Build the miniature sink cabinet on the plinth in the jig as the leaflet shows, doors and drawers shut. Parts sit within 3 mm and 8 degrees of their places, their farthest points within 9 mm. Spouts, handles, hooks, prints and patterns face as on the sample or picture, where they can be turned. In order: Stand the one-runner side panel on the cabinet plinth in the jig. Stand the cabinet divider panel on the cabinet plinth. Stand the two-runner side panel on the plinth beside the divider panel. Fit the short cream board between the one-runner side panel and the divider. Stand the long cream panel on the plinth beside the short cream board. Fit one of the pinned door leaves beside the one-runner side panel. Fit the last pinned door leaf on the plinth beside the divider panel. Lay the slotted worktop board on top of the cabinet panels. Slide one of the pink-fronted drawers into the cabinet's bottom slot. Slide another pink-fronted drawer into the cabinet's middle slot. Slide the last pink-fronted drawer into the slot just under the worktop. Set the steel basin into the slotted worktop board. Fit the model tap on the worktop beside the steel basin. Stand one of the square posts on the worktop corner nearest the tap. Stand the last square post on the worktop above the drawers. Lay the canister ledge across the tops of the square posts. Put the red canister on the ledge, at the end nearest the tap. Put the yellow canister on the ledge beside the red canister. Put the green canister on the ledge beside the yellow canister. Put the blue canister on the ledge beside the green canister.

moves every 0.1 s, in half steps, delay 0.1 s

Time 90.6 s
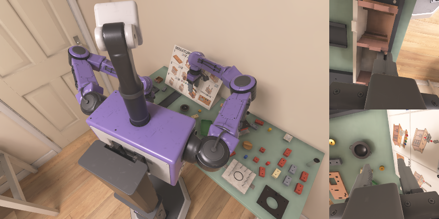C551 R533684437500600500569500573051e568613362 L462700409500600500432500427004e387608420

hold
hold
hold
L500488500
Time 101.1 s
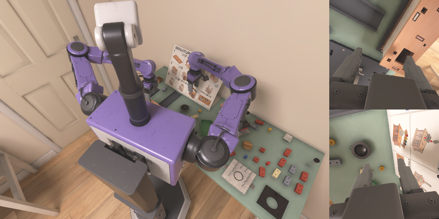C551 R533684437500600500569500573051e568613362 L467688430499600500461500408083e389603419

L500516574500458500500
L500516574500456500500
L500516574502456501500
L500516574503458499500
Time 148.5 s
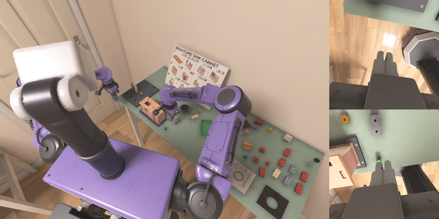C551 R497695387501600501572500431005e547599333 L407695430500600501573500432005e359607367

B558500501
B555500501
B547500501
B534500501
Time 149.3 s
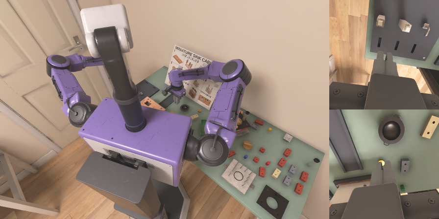C551 R507696418500600500573500431005e558599366 L417696460500600499573500432005e370607399

hold
hold
hold
hold
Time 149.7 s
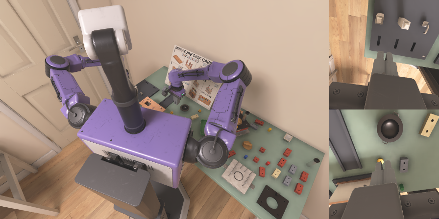C551 R507695418500600500573500431005e557599365 L417695460500600500573500432005e370607399

hold
R501486498
R504472500500500500540
R515450496500500500540
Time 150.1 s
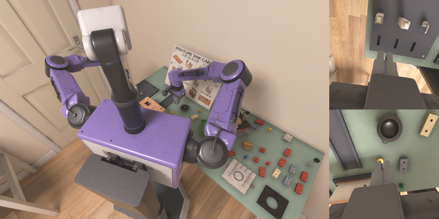C551 R507694417500600500573500431005e558599365 L417695460500600500573500432005e370607399

R532436488500500500531e530466467
R558440477501500498500e551466453
R584456469e564474445
R605476465502502496500e574482436
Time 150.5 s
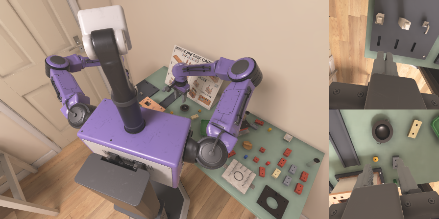C551 R514683415501600501573500431047e563593359 L417695460500600500573500432005e370607399

R617490462e577492429
R621496459502502496500e577500425
R621498459e575506419
R619498458503500497500e569510417
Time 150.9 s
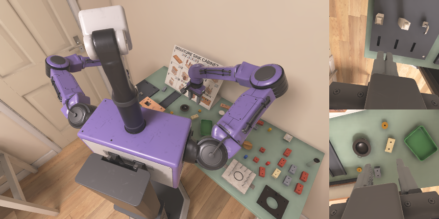C551 R535681408502600503572500430047e577591346 L417695460500600500573500432005e370607399

R621498457503500497500e565516413
R621498457502502496500e559522410
R621498457502502496500e553530410
R621500459502502496500e546532411
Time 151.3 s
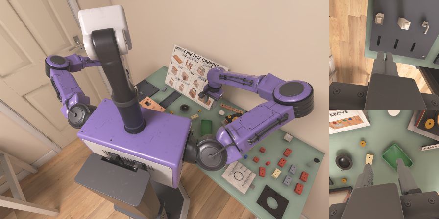C551 R557680400503600505571501430047e589594330 L417695460500600500573500432005e370607399

R621498459e541540411
R623498458502500496500e534544412
R623498458502500495500e529552414
R623500458e523556418
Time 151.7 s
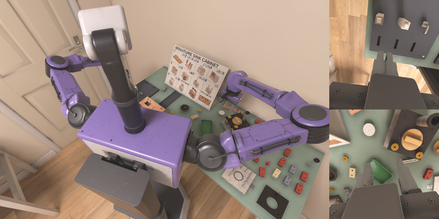C551 R579680392505600506571501430047e597601313 L417695460500600500573500432005e370607399

R621498457501502494500e517558427
R621500457500502496500e511560435
R622498460502502496500
R623498458502502496500
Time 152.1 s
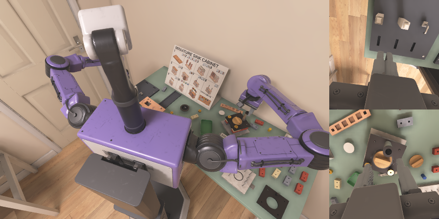C551 R601680384507599508571501430047e600612298 L417695460500600500573500432005e370607399

R623498458502502496500
R623498458502502495500
R623498458
R623498458
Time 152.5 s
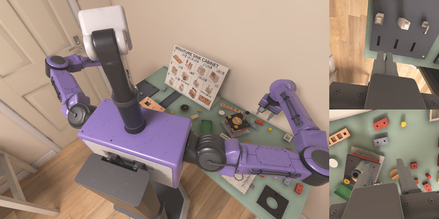C551 R623679377508599510570501429047e600622290 L417695460500600500573500432005e370607399

R624498456500502496500
R623504458502502495500
R621512459502502495500
R611532461
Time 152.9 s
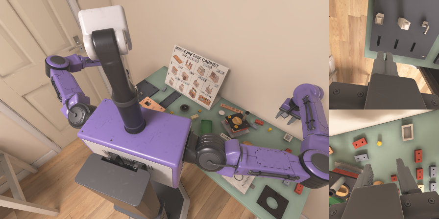C551 R645679369510599511570501429047e600624288 L417695460500600500573500432005e370607399

R599552465502502496500
R577582473
R556602483
R531612489500500496500
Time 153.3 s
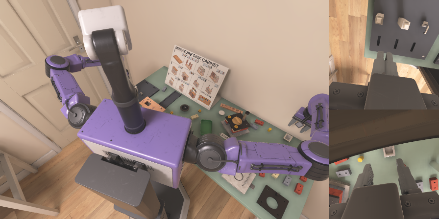C551 R661691363511599512569501428047e601620294 L417695460500600500573500432005e370607399

R515606496
R505582498
R503554499
R502528501
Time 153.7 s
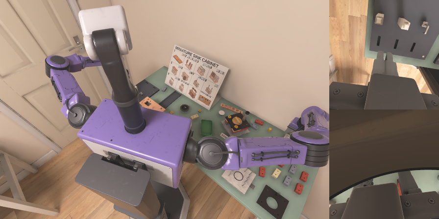C551 R664708362512599512569500428047e602620303 L417695460500600500573500432005e370607399

hold
hold
hold
R501506503
R502514505
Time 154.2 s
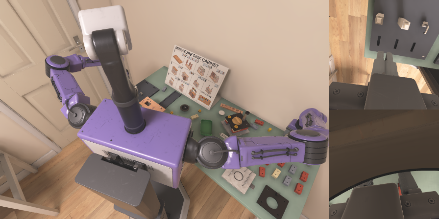C551 R664711362513598512569500428047e602620304 L417695460500600500573500432005e370607399

R502520505
R501520503
R499514502
R500506500
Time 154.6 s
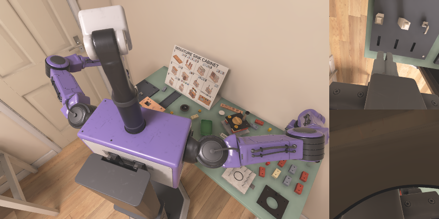C551 R665714363512598512569500428047e602621307 L417695460500600500573500432005e370607399

hold
R500498500500500500460
R500500500500500500460
R500500500500500500460
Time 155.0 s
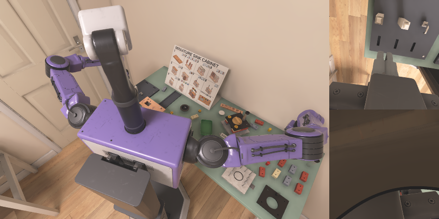C551 R665715363513598512569500428046e602621308 L417695460500600500573500432005e370607399

R500500500500502500490
R500500500500502500490
R500500500500500500490
hold
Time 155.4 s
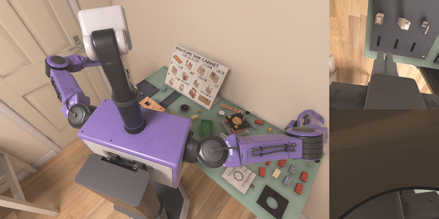C551 R665715363513598512569500427034e602621308 L417695460500600500573500432005e370607399

hold
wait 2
R500486500
R500468500
R500436500e501490463
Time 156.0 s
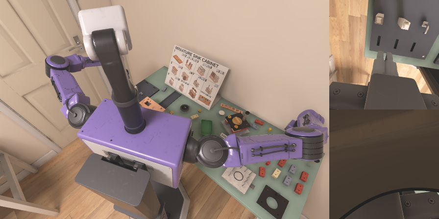C551 R665714363513598512569500428034e602621308 L417695460500600500573500432005e370607399

R498410499e498486451
R496386500
R486378503500498500500
R468384508500492500500
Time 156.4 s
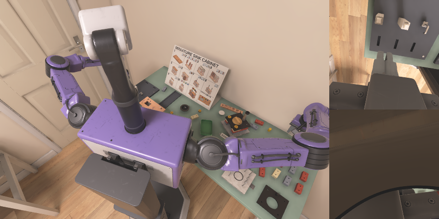C551 R664699363513598513569500428034e601619300 L417695460500600500573500432005e370607399

R446398513500488500500
R419422521499482502500
R397444527501478503500
R382468529501474503500e495552467
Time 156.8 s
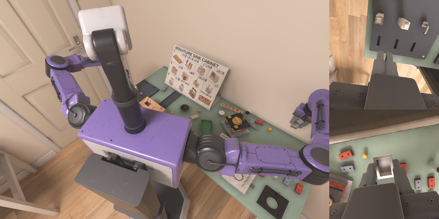C551 R656680366512598514574500433034e600622290 L417695460500600500573500432005e370607399

R377486531502472501500e494540473
R375496530502470501500e494526480
R373500531501470503500e495518487
R370500532501470503500
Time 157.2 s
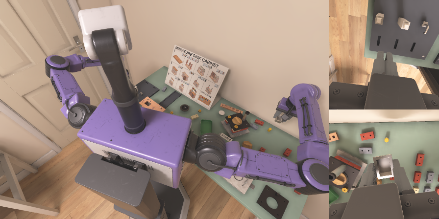C551 R634676372510598517584501446034e599630284 L417695460500600500573500432005e370607399

R370502532501470503500
R370502532503470503500
R373502531502470505500
R373502531502470505500
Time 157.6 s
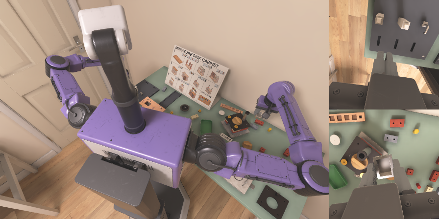C551 R611676378506598519593502463034e599631284 L417695460500600500573500432005e370607399

R373502531500470504500
R370502532501472503500
R370502532501472503500
R371502531502470505500
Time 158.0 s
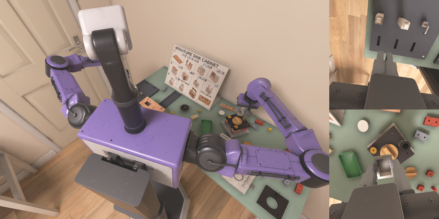C551 R588676384501598521598503480034e600622290 L417695460500600500573500432005e370607399

R371502531502470505500
R371502531500470504500
R371502531500470504500
R370500532500470504500
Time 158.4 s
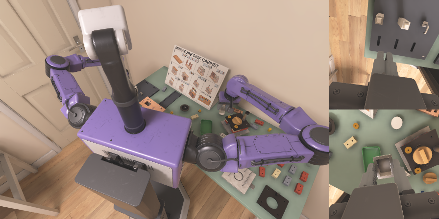C551 R565676390496598521600504498034e600607302 L417695460500600500573500432005e370607399

R370500532502470505500
R370502532502470505500e459456598
R371502531502472505500e452466599
R371502531500472504500e448474599
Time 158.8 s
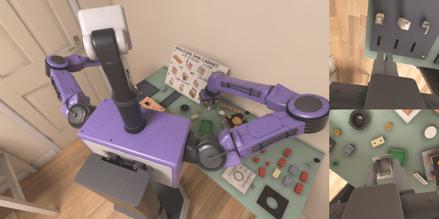C551 R542675396491597521598506517034e593595320 L417695460500600500573500432005e370607399

R371502531500470504500e442480597
R371502531500470504500e437488595
R370502532500470504500e432494590
R371500531500472504500e429502587
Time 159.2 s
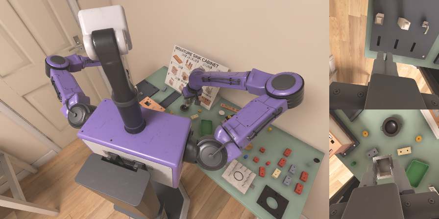C551 R519676403486597519594507535034e583591338 L417695460500600500573500432005e370607399

R369502530500472504500e424508583
R369502530500470504500e422514579
R370502532500470504500e417520575
R370500532500470504500e413526569
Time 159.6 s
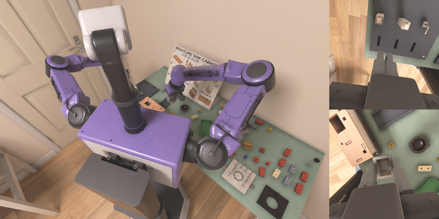C551 R495676409481597516586508551034e569591354 L417695460500600500573500432005e370607399

R371502531500472504500e412532562
R379510528500472504500e413536554
R389520523500476504500e418542547
R413540519500480504500
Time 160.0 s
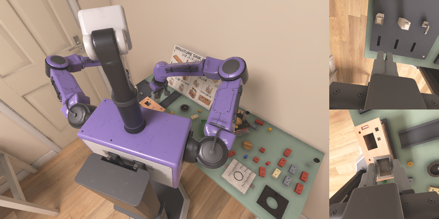C551 R473676415477597512575510565034e553596366 L417695460500600500573500432005e370607399

R440558513501488503500
R469560506501492503500
R487550501
R495530498
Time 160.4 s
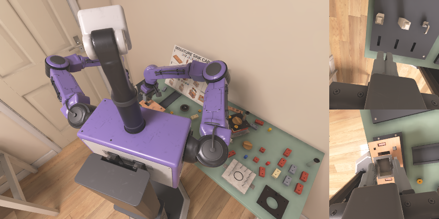C551 R460684418475596509568511572034e542604372 L417695460500600500573500432005e370607399

hold
hold
R500500500
hold
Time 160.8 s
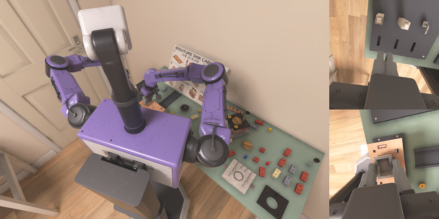C551 R460688418474596509568511573034e541606372 L417695460500600500573500432005e370607399

hold
R501504498
R501508498
R503510499
R504508500499500497500
R504504500
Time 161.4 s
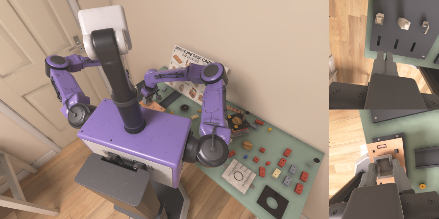C551 R460689418474596509568511573034e541606373 L417695460500600500573500432005e370607399

R504502500501502494500
R502502501503502488500
R500504500505500483500
R499506497504500482500e467492501
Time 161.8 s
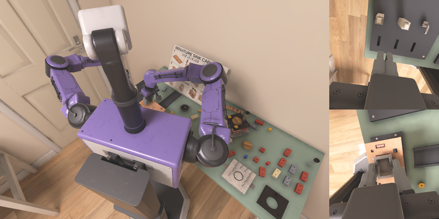C551 R460690418478597510569508572034e540605373 L417695460500600500573500432005e370607399

R498506499505500485500
R498510499502500490500
R498510499
R499512497
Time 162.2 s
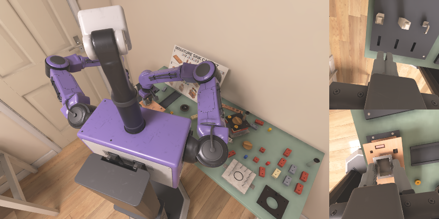C551 R460691418488599512569500572034e534604373 L417695460500600500573500432005e370607399

R499512497
hold
hold
R500500500
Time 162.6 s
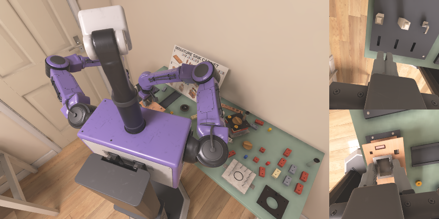C551 R460694418488599512569499572034e533605373 L417695460500600500573500432005e370607399

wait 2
R500500500500500500510 L513500499500500500519
R500498500500500500509 L529500498500502500500
R503486499 L560500493
R507474499 L583500490500504500500
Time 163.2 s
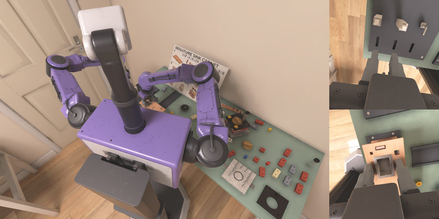C551 R460694418488599512569499572043e533605373 L419695460500600500573500432024e371607400

R521466498500498500500 L601502488500504500500
R539466495498498499500 L603508489500506500500e564494533
R569474493498496499500e563484486 L585522489e554506530
R594486489496496498500e582488482 L562536494
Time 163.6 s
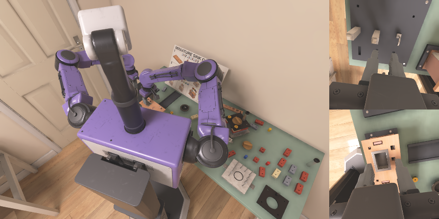C551 R463688417488599512568499573043e536601372 L436696458500600500571500430024e382604405

R614494489497494497500e592490475 L532542497
R621496488495494496500e592490468 L513538499
R624496487495494496500e593494462 L503524499
R625496485495494496500e591496457
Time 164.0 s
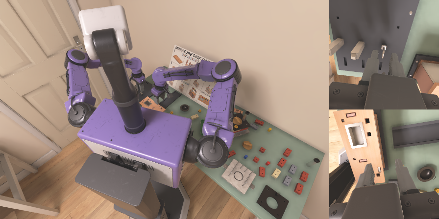C551 R482686415489599510566499575043e552599367 L444703457500600500570500429024e389607409

R625498485496494494500e587500451
R625496485e582502448
R626496487495496496500e576506446
R626496487495494496500e574508441
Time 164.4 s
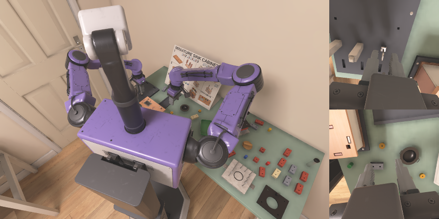C551 R505685413491599508563499577043e569599358 L444704457500600500570500429024e389608409

R626498486495494496500e569510438
R625498485496494494500e562512438
R626496486496494494500e556512437
R624496487496494494500e551516437
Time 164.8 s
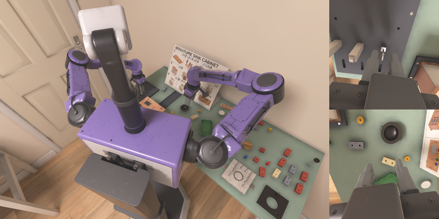C551 R528685410493600505560500580043e582601347 L444704457500600500570500429024e389608409

R626496487495494496500
R626496487495494496500
R626496487498494495500
R624496487498494495500e530518446
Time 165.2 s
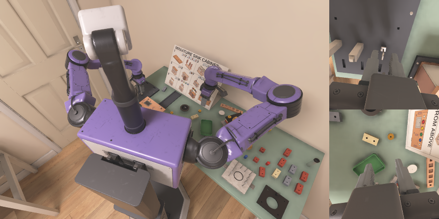C551 R551684407496600503557500582043e591604335 L444704457500600500570500429024e389608409

R624496487498496495500e527520448
R622496486495496496500e521518457
R608502488496496494500e515518470
R587508490497496497500
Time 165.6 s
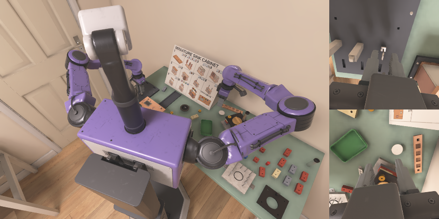C551 R574683405498600501554500584043e596607325 L444704457500600500570500429024e389608409

R555518494
R529520498499498497500
R509518500
R502508501
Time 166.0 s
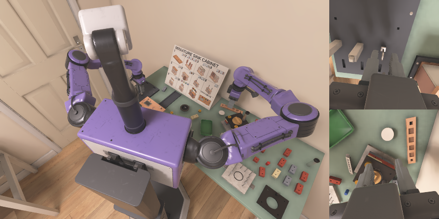C551 R586686403499600500553501585043e598610323 L444704457500600500570500429024e389608409

R500502500
hold
hold
L500508500500498500500
L499518502500494500500
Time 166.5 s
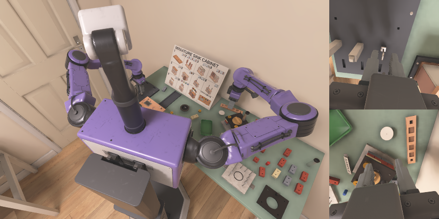C551 R586687403500600500552500585043e598610323 L444704457500600500570500429024e389608409

L497532501
L499542502
L500544500
L501536498
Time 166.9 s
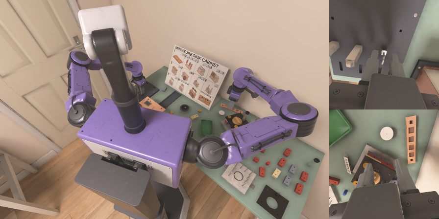C551 R586687403500600500552500585043e598610323 L444709457500600500572500431024e390610410

L500522500
hold
L500502500
L501500498502500501476
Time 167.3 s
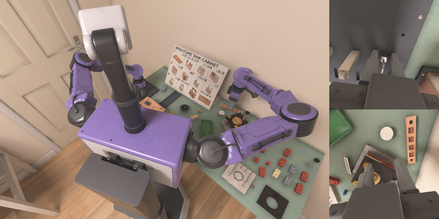C551 R586687403500600500552500585043e598610323 L444714457500600500572500431024e392612411

hold
hold
hold
hold
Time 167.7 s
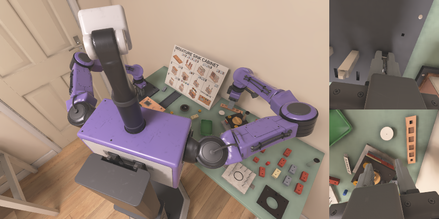C551 R586687403500600500552500585043e598610323 L444714457500600501572501431011e392612411

hold
L500488500
L501472498
L502444496e481480489
L505422489e477466483
L514408473
